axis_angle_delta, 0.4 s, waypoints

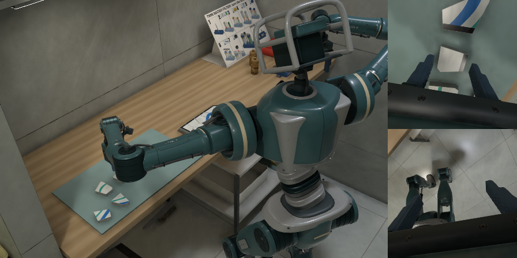R 293 -253 265, 0 0 -100, 0 -100 0, 110. L 315 539 43, 0 0 -100, -90 -43 0, 62. Base. Camera -832 646 1033, 76 -27 -59, -37 -93 -6

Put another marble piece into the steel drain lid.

right position: 0.0 0.0 0.0
left position: 0.0 0.1 -1.5; rotation: 0.18 0.98 0.09 0.1; gripper: 5.9
base: 0.0 0.0 0.0
